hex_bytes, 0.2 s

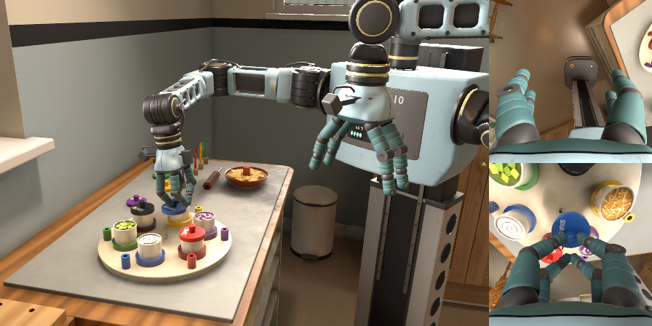R -145 428 949, 15 99 -5, 41 -1 91, 9, tips 19 -11 130, 19 14 130, -19 5 131, -19 -5 131. L 176 227 626, 0 100 0, -67 0 74, 112, tips 19 66 131, 19 -66 131, -19 -66 131, -19 66 131. Base. Camera 561, 1 33 94, 100 -2 0

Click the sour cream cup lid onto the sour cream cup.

7E75C58147E97FA78AFFF8008008008008008008008008008008008008007FC800800800800000800800800800800800800800800800800800800800800
